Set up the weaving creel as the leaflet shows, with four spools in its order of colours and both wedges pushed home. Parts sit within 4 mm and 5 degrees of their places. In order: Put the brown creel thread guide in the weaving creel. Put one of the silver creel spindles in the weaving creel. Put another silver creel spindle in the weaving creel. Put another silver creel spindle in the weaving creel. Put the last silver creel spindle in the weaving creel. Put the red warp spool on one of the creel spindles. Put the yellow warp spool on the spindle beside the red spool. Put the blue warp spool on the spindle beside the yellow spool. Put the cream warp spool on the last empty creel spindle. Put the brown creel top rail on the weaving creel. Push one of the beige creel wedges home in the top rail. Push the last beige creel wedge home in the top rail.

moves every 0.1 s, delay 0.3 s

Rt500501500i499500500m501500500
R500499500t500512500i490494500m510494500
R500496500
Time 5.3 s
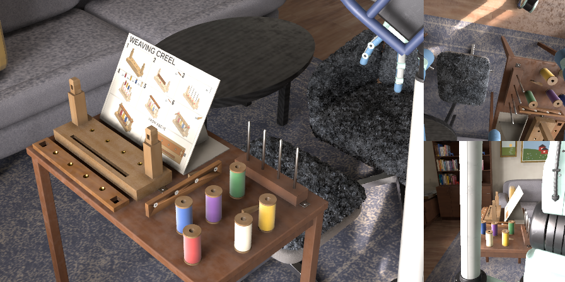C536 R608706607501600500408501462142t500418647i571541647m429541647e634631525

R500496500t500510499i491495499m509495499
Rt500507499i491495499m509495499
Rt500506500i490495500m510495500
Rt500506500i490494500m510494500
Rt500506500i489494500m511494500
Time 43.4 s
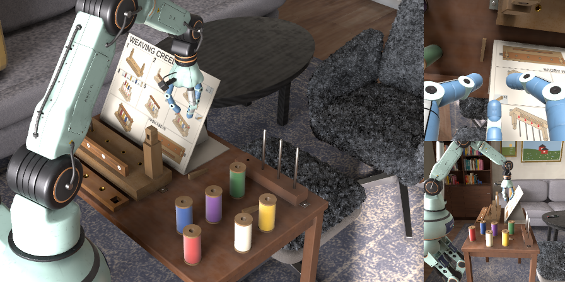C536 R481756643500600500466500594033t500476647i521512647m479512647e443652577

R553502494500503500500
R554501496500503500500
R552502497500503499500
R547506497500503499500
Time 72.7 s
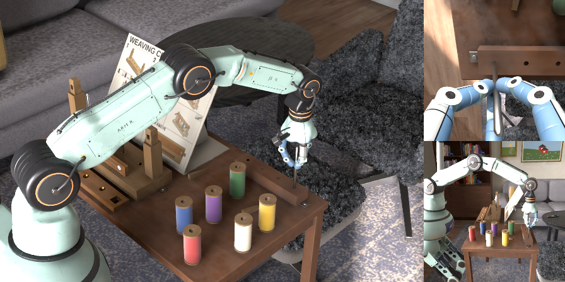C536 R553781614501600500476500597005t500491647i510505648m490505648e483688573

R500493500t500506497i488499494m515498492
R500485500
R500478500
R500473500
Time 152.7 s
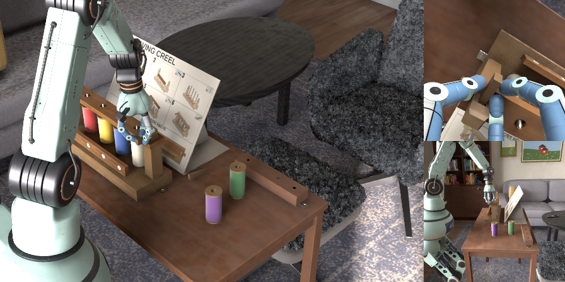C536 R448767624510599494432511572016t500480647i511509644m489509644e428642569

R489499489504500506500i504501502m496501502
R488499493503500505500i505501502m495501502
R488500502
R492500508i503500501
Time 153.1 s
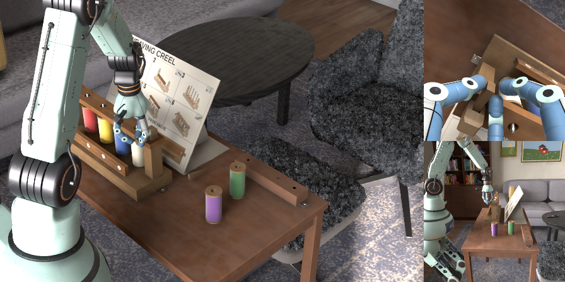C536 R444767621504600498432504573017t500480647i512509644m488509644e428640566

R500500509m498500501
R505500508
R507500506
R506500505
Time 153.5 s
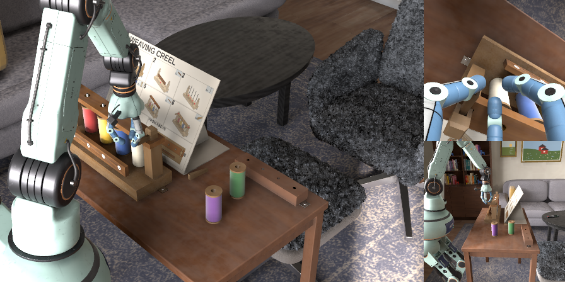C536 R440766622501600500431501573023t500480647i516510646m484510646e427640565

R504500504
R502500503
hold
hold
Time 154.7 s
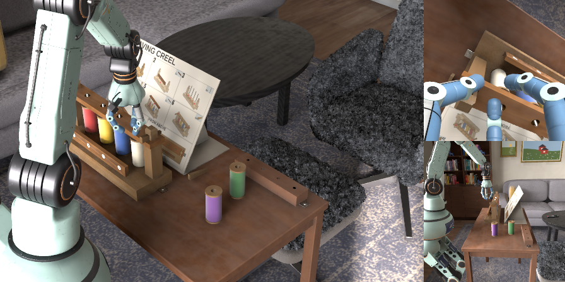C536 R442756623501600501432500573028t500478647i519511646m481511647e425637559

R549500515502502502500
R549502514503502502500
R547510513503503501500
R544521512503503501500
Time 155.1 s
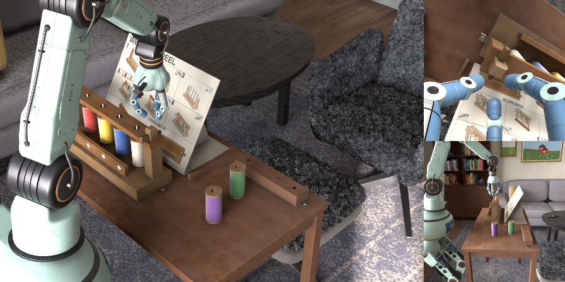C536 R459748628496600505434494575028t500478647i519511646m481511647e429638558

R535533510503502502500
R525543507504503502500
R513549503504503501500
R505551501503502501500
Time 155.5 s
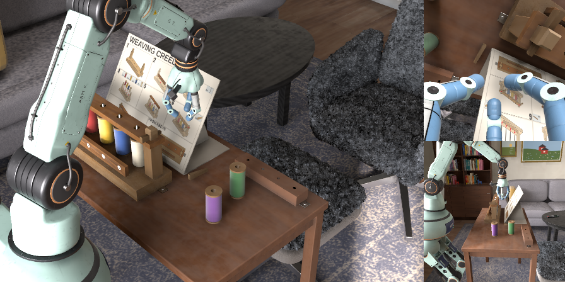C536 R479754634493599509437488577028t500478647i519511646m481511647e439645567

R500553500502502501500
R500552500502503501500
R499548499503502501500
R499540499503501501500
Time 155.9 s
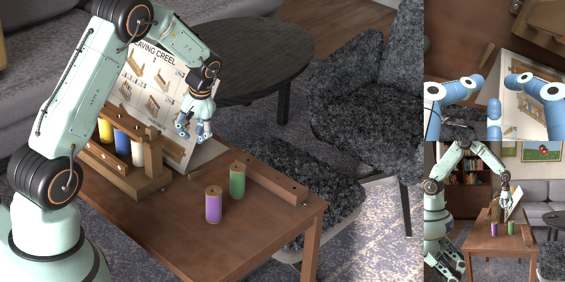C536 R484775636490599514440483578028t500478647i519511646m481511647e450654575

R499530499
R500519500500501500500
R500509500
hold
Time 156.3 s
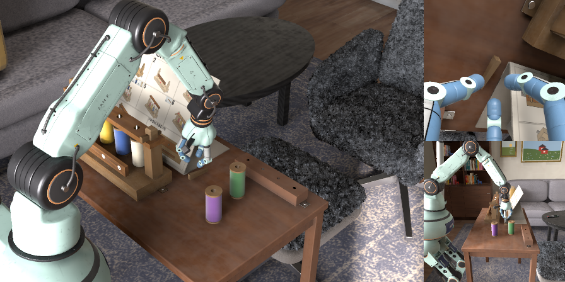C536 R484795636488598517443479579028t500478647i519511646m481511647e457665582

hold
hold
R497506504
R494512508
R495516508
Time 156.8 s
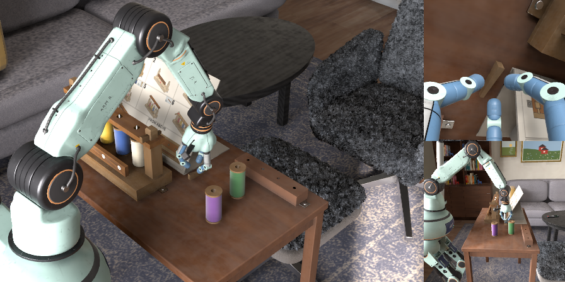C536 R484799636488598517443479580028t500478647i519511646m481511647e459668584

R497518505
R498516502
R500511500
R500506500
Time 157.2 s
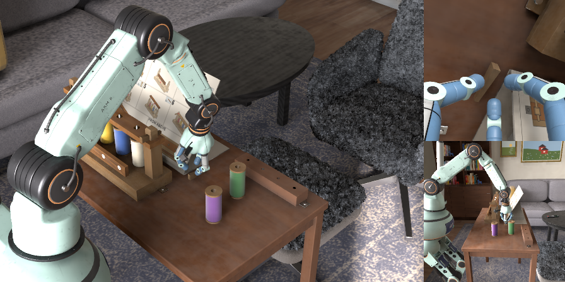C536 R482803638488598517443479580028t500478647i519511646m481511647e459671587

hold
hold
Rt500503501i496498500m505498500
hold
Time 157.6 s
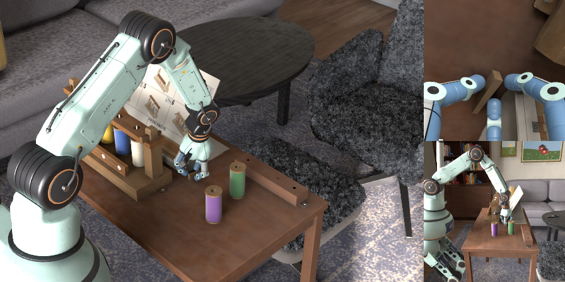C536 R482808639488598517443479580027t500479646i519511646m481511647e460675589

Rt500504501i496498500m505498500
Rt500504500i496498500m504497500
Rt500501500i498499499m503498499
Rt500504498i494496497m507496496
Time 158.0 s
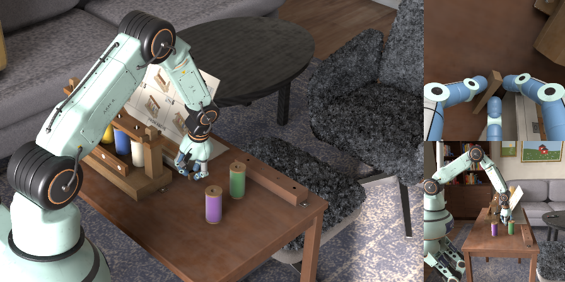C536 R482808639488598517443480580020t500482646i516509646m485509647e460675589

Rt500507497i491494495m510494494
Rt500508496
Rt500508496m504494497
Rt500508497i498495499m501495499
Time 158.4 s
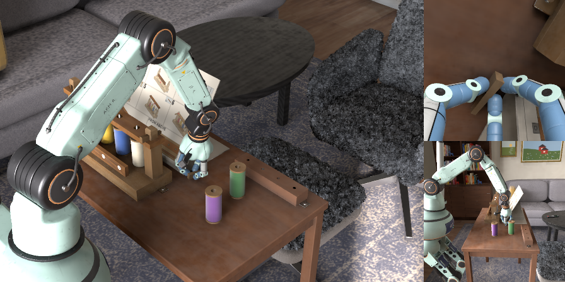C536 R482808639488598517443479580014t500484646i513508646m488508646e460675589

R501497499i499495499m500494500
R502489498i499494499
R503478497t500509495
R504467495t500508496i500495499m499494499
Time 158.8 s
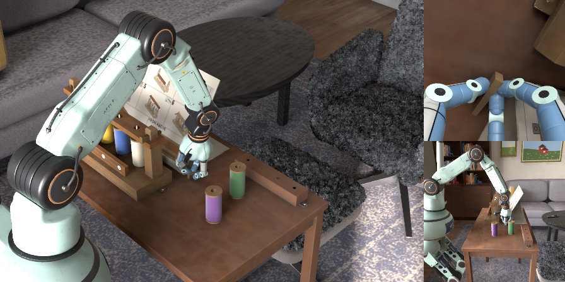C536 R482808639488598517443479580007t500485646i508507644m493507644e460675589

R504461495t500507496i502496499m497495499
R503457496500499500500i503496500m497495500
R499454499499499499500m497495500
R494450502499499499500t500511495i501495499m498494499
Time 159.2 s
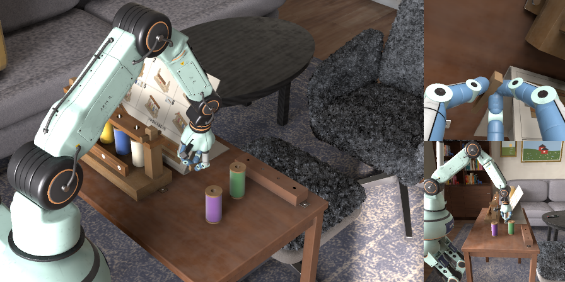C536 R483797637488598517443479580007t500484646i508506644m493506644e458668585

R486451506498498499500i499494498m500494498
R478454509
R468461513498498499500t500509496
R460470515497498499500
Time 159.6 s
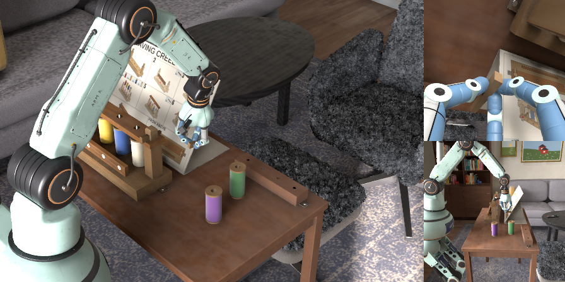C536 R482776637490598516442481579009t500484646i510506644m491506645e451656577

R456480518497498499500
R453488520498498499500
R451495520498498499500
R449498520
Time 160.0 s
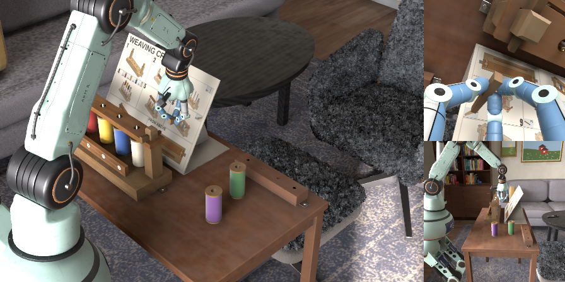C536 R470761641491599513440484578009t500484646i510506644m491505644e440648573

R451499519499499500500t500510495i500494499m499494499
R451500519499499499500
R449500520498498499500
R450500520
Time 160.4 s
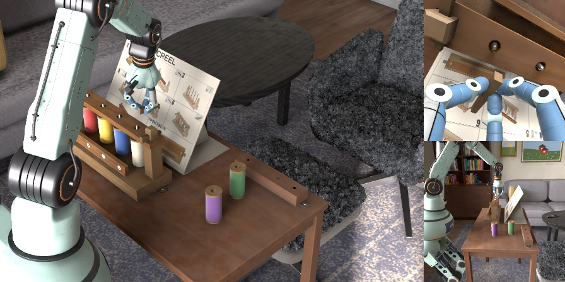C536 R445758651494599510437488577009t500484646i510506644m491505644e431646575

R451499520499499500500
R450500520499499499500
R450499520499498499500
R451500519499498500500
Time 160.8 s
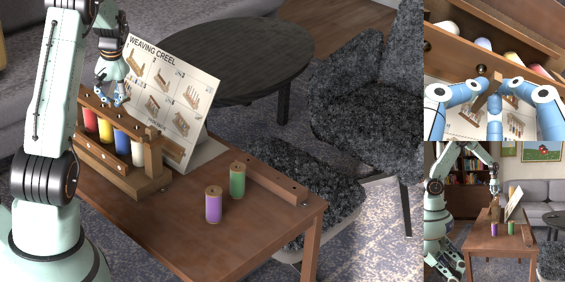C536 R423758659495600507436491576009t500484646i510506645m491505644e424648581

R450500520499499500500
R451500520498499499500
R451499520
R450499520499499499500
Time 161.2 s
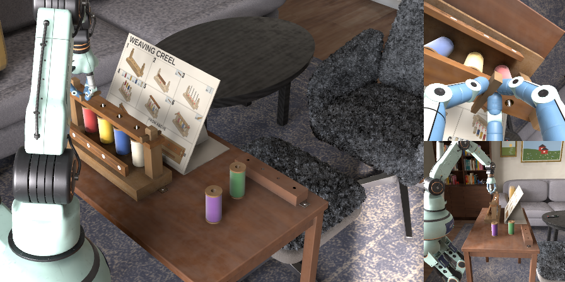C536 R401757668497600505434494575009t500484646i510506645m491505644e414652588

R455505518499498499500
R466515514499498500500
R482519513499499500500
R501516514
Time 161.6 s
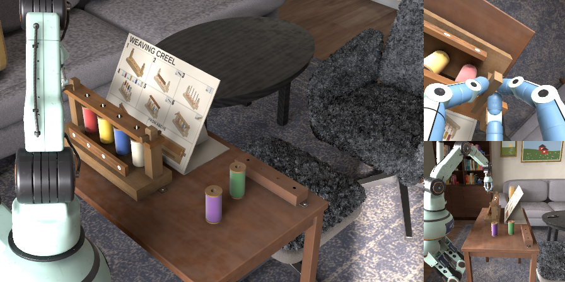C536 R379757676499600503433498574009t500484646i510506645m491505644e403660596

R512510514
R514506512
R510503508
hold
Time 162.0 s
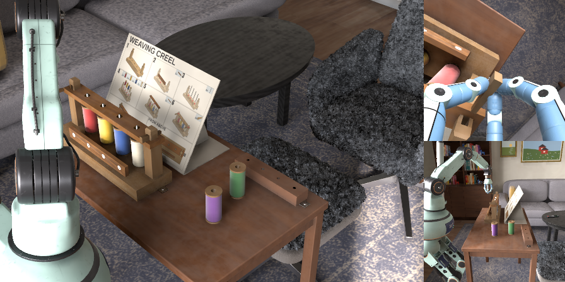C536 R374764682500600501432499573009t500484646i510506645m491505644e398669604

R501500501
hold
hold
R500500501501500498500
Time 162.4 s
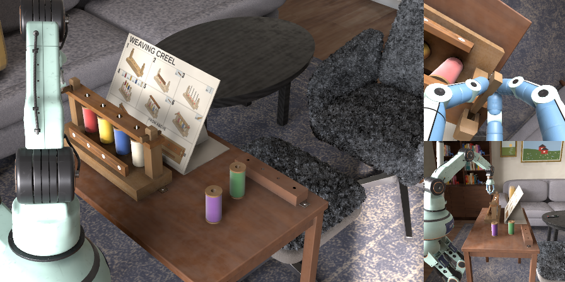C536 R377765685500600501432499573009t500484646i510506645m491505644e399672606

R501500502501500496500
R501500503501501496500
R502501503501501497500
R503501502
R503500503
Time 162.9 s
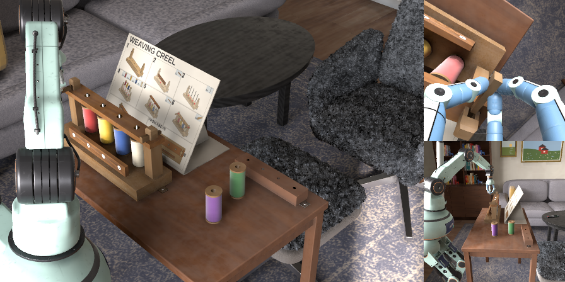C536 R377765685503600502432500573009t500484646i510506645m491505644e398672606

R504500504
R506501505
R507501507
R508501507
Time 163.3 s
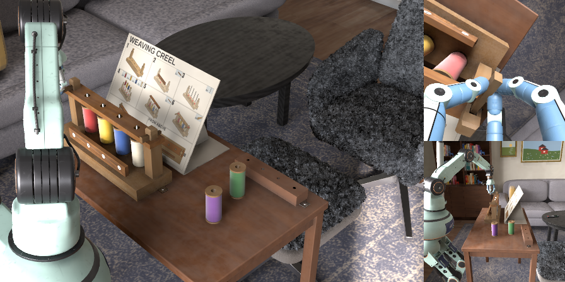C536 R379765687505600503432501574009t500484646i510506645m491505644e398673606

R508501507
R507501506
R504500504
hold
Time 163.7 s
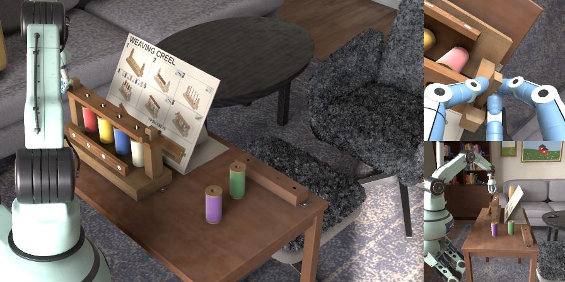C536 R382766689505600503432501574009t500484646i510506645m491505644e399675608

hold
Rt500508497i499496499m500496500
Rt500503499i500498500m500499500
Rt500499500i501500500m499500500
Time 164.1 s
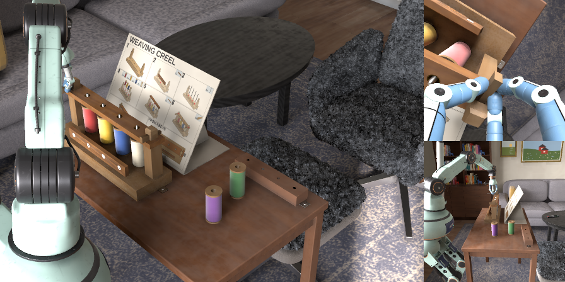C536 R383766691505600503432501574009t500484646i510506645m492506644e400677609

Rt500497500i503502500m497501500
Rm496501500
Rt500498499
Rt500500499
